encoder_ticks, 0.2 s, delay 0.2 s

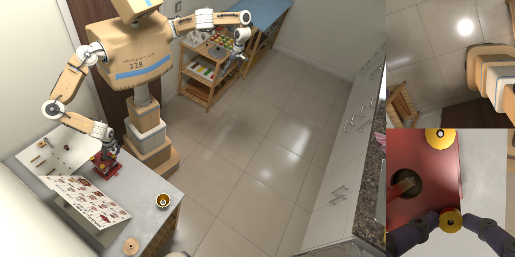R joints 44 58 -73 102 -70 -27 29, 280 -377 143, 0 0 -100, -12 99 0, 21, tips 0 -19 146, 0 18 146. L joints 126 -13 104 91 84 34 -76, 385 414 504, 0 0 -100, 0 -100 0, 126, tips 0 75 146, 0 -74 147. Torso joints 743. Base. Camera 1000 -517 1305, -41 45 -79, 64 76 10
2544,2711,1215,3212,1247,1739,2373,21,0,-19,146,0,18,146,3477,1902,3234,3087,3002,2439,1183,126,0,75,146,0,-74,147,743,0,0,2048

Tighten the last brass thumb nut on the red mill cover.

2596,2716,1137,3218,1278,1754,1784,25,0,-21,146,0,20,146,3476,1902,3233,3088,3002,2438,1182,126,0,75,146,0,-74,147,744,0,0,2048
